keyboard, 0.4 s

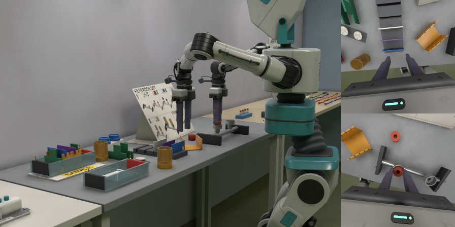R 230 398 2319, 0 100 0, 39 0 92, 36. L 57 374 2006, 0 100 0, 49 0 87, 56. Base. Camera 1281, 0 15 99, 100 0 0

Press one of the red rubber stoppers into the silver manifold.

R> f9 x10
